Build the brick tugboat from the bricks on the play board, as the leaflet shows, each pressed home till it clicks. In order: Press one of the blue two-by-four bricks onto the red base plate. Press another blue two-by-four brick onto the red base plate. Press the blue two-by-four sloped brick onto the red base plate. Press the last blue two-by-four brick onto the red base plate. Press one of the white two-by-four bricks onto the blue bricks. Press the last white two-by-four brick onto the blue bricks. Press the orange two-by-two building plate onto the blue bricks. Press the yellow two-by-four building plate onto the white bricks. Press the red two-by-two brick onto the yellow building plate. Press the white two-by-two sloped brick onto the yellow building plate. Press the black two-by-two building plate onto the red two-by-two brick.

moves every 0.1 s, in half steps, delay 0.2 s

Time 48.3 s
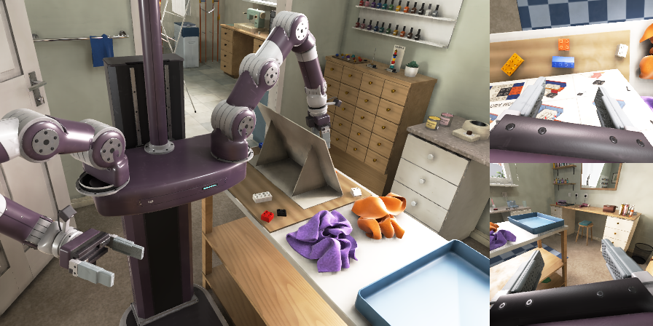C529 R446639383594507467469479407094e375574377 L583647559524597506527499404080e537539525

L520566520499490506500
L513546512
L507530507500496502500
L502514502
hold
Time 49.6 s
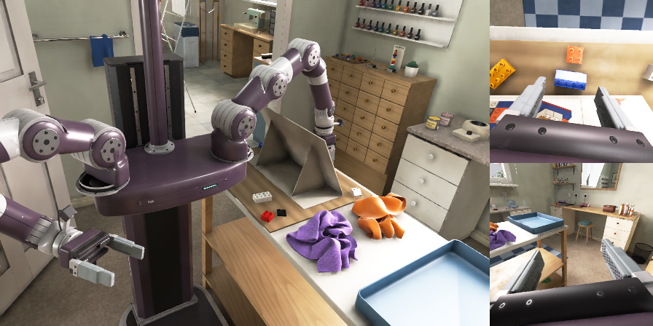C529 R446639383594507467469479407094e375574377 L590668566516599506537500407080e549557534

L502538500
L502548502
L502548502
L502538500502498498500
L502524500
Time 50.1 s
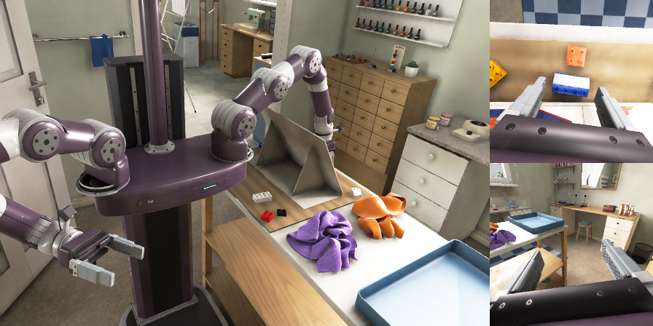C529 R446639383594507467469479407094e375574377 L591677566516599506538500408080e551563536

L500514500
hold
hold
hold
L500498498500500500460
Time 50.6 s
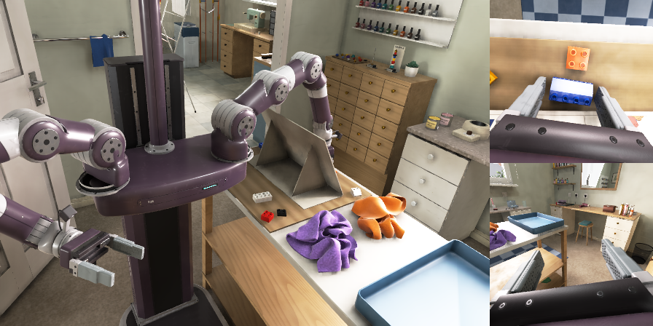C529 R446639383594507467469479407094e375574377 L591682566517598507539500408080e553568537

L500498498500500500460
L500500500500500500460
L500500500500500500490
L498498500500500500490
L498498498500500500490
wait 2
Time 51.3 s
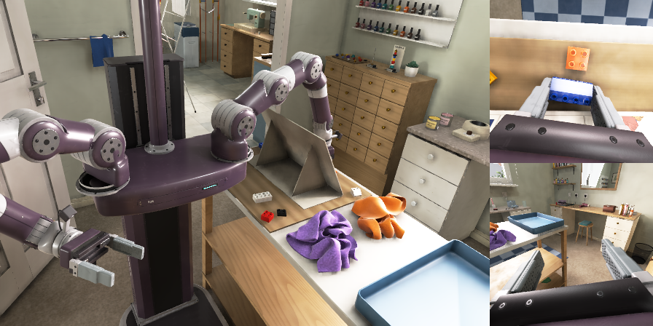C529 R446639383594507467469479407094e375574377 L591682567516598507539500408063e553568537

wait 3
L500490500
L500480498
L501460494500504500500
L500442488500508500500
L499424476500512498500
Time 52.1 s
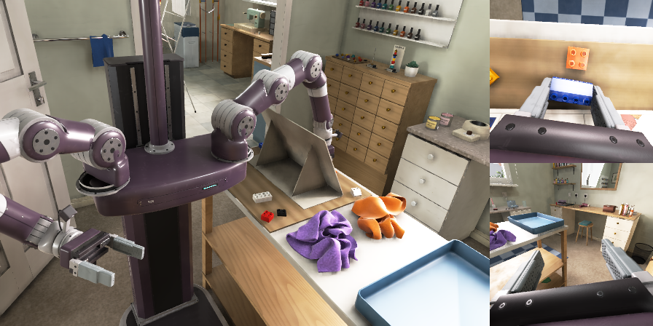C529 R446639383594507467469479407094e375574377 L591680566517598507539500408063e552567537

L499414464502516498500
L498408449501520496500
L498408437501524496500
L498410431499524494500
L500412427499522494500
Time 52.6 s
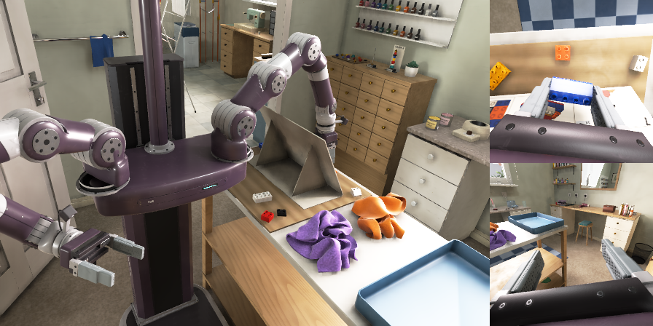C529 R446639383594507467469479407094e375574377 L591661559520598506528501404063e547550529

L497416425499522494500
L497418423499522494500
L498420419499524494500
L497422415499526496500
L496426411497528496500
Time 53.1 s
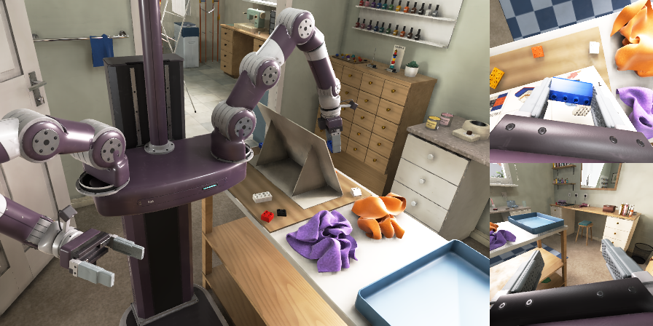C529 R446639383594507467469479407094e375574377 L591639540527596503508501400063e536533513

L494432409497528496500
L493436405498530498500
L493440404498530498500
L493444402498532498500
L493448402496532501500
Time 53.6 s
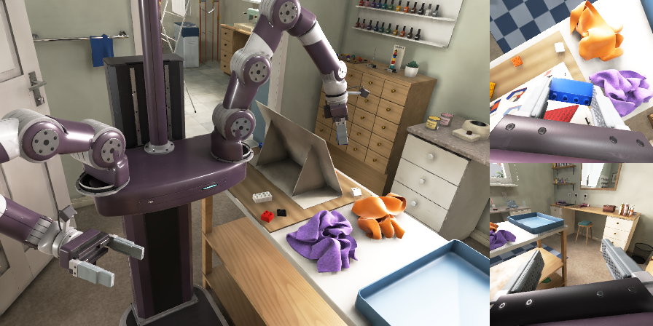C529 R446639382594507467469479407094e375574377 L589620517530595496484501401063e523522499

L492454408496530501500
L493464422498528500500
L494476442498520500500
L496484462498514500500
L498490482
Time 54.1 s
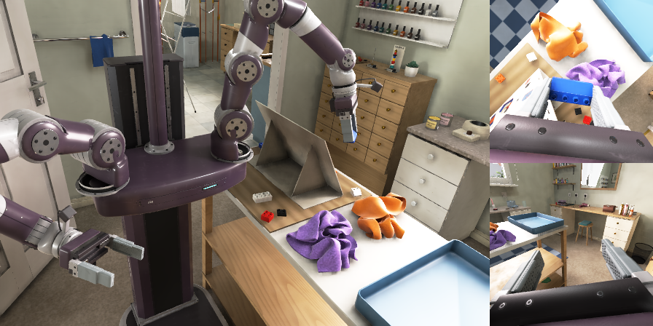C529 R446639382594507467469479407094e375574377 L587608493529595488459501409063e512519491

L501496496
hold
hold
hold
hold
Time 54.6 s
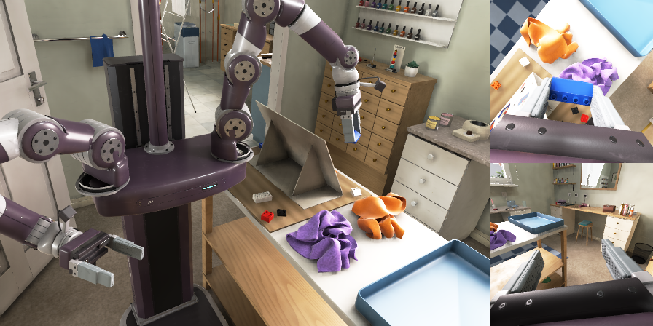C529 R446639382594507467469479407094e375574377 L587606488528595486453500412063e511519490

hold
L500500502
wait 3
B499500500
B494500500
B486500500
B478499500
B471499500
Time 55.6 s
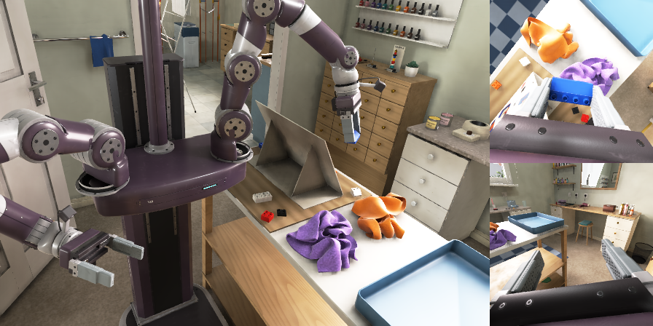C529 R446639383594507467469479407094e375574378 L587606489527595486453501412063e511519491

B464499501
B458499501
B452499500
B446499500
B441499501
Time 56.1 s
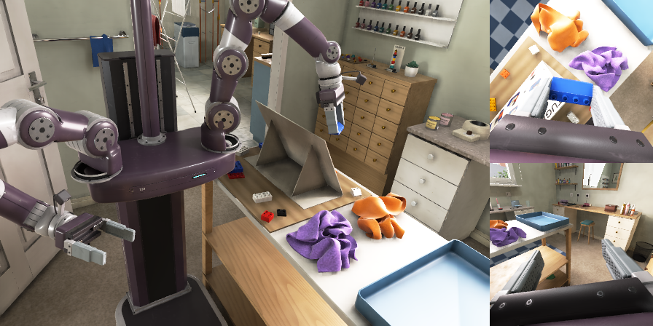C529 R436639399594507467469479407094e366574391 L577606505528595486453500412063e502519504

B437498501
B432498500
B429498500
B428499501
B426498501
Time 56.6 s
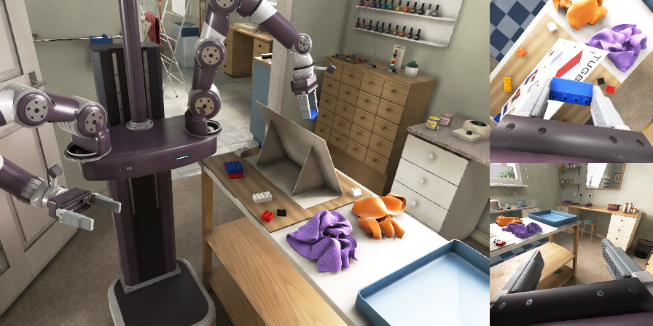C529 R419639426594507467469479407094e350574418 L559606533528595486453500412063e486519531

B425498501
B425498501
B427498501
B428498500
B430499500
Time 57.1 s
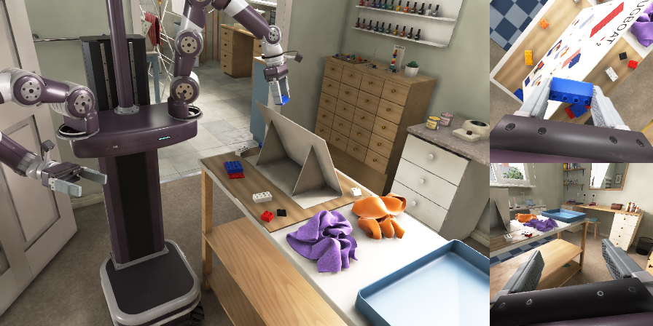C529 R399639460594507467469479407094e329574450 L538606567528595486454500411063e465519564

B433499501
B437498501
B441498501
B446499500
B451499500
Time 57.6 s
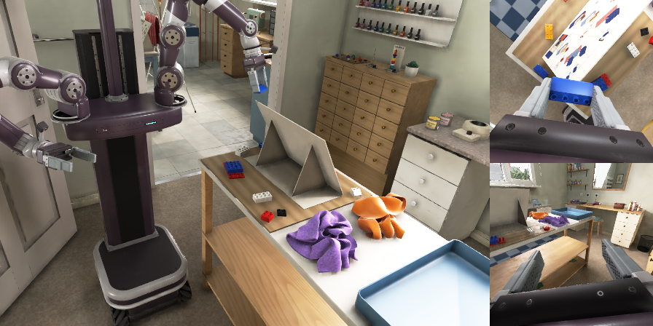C529 R380639490594507467470479407094e310574481 L520606597528595486454500411063e446519595

B458499500
B464499501
B471499501
B478499500
B486500500
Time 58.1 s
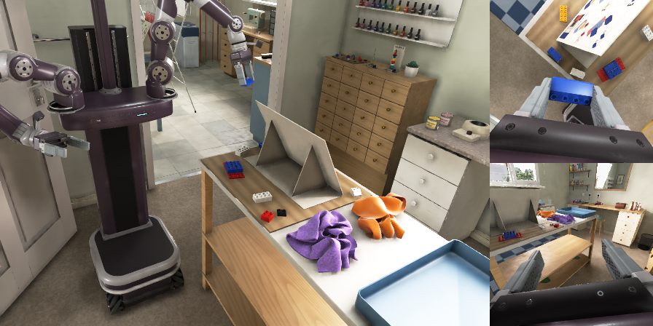C529 R368639509594507468470479407094e298574501 L507606617528595486454500411063e433519615

B493500500
hold
hold
hold
hold
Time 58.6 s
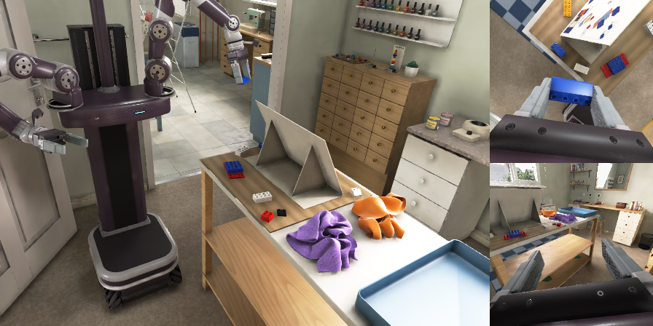C529 R365639513594507468470479407094e294574507 L505606621528595486454500411063e429519621

hold
L499506494500504498500
L496514482500506498500
L493526467497510496500
L491540453495514495500
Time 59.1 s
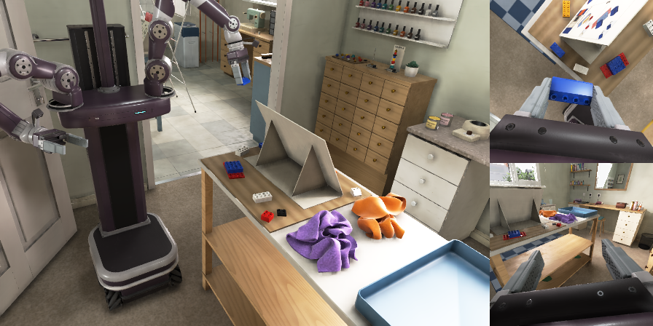C529 R365639513594507468470479407094e294574507 L505607619528595486452501412063e429519621

L490552439495520493500
L488560429494522491500
L491566422492522491500
L495570424492522491500
L498570427495524495500
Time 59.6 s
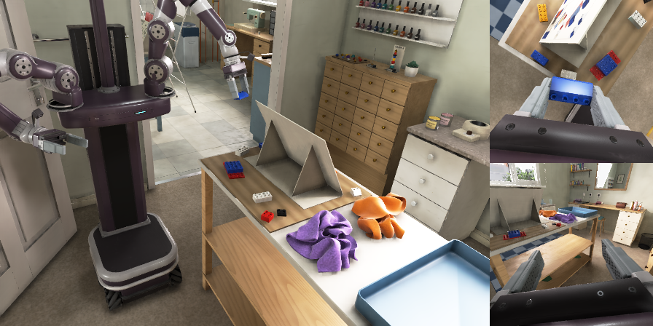C529 R365639513594507468470479407094e294574507 L502620604530593478440501420063e433520619

L498570429496526499500
L498568427500526500500
L495568425503526504500
L493566426507526507500
L495566425510528508500
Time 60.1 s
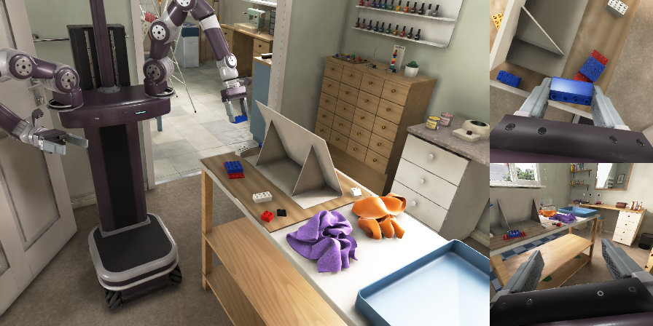C529 R365639513594507468470479407094e294574507 L502638585526592470424501435063e448527612

L497566425512528508500
L499566425514526507500
L502566428514526507500
L503568432511526506500
L503564442509524504500
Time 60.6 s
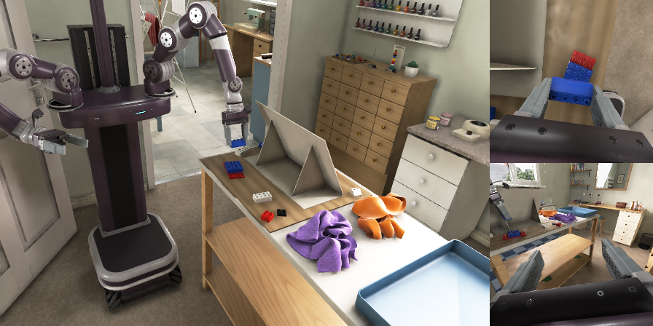C529 R365639513594507468470479407094e294574507 L501657565512596477410500456063e463539596

L501558455509520502500
L500542471504514501500
L499528486502508500500
L499514494500504500500
L500504500500502500500
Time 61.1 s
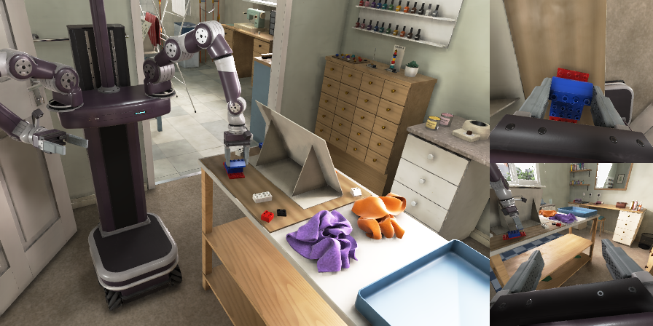C529 R365639513594507468470479407094e294574507 L502671553505598483404500472063e470554582

hold
L500498502
hold
L500502498
L501506496
L501516494
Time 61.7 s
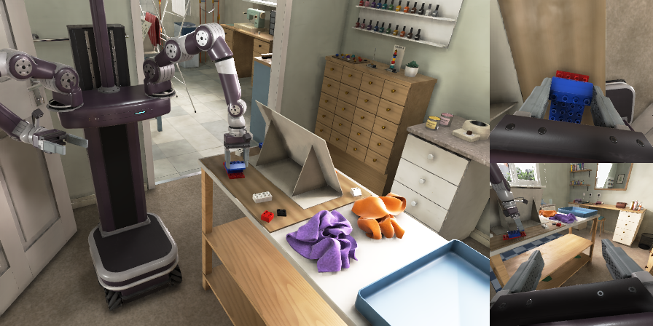C529 R365639513594507468470479407094e294574507 L502673553505598483404500473063e471556581

L499524496
L500524498
L500520502
L501512504
L501506506
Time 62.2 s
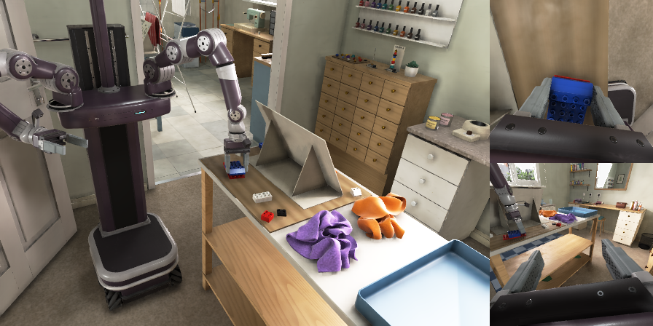C529 R365639513594507468470479407094e294574507 L502678551504599483404500473063e473560579

L499502504
L496500503
hold
L496500501
L498500502
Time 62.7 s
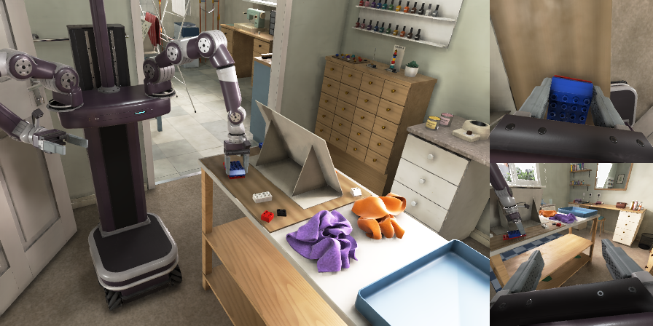C529 R365639513594507468470479407094e294574507 L502679552505598483404500473063e473561579

L500502502
L500506502
L500512502
L500520502
L500524502
